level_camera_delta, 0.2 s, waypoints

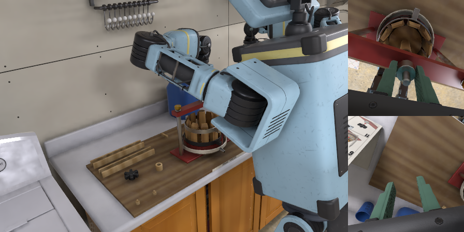R 346 414 1377, 0 100 -1, -17 -1 -98, 37. L 82 421 1111, 0 100 1, 72 -1 70, 30. Base. Camera 679, -3 42 91, 100 8 0

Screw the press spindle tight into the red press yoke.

R500500500 L501504500500500500471 B500500500
